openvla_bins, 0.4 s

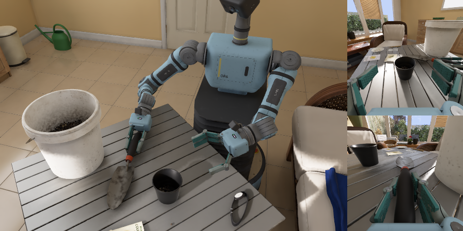R -156 125 1076, -17 81 -56, -98 -11 14, 30. L 86 131 875, -91 40 -8, -33 -60 73, 120. Camera 806, -1 -77 -63

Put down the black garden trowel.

128 129 128 127 128 128 125 128 128 128 128 128 128 254
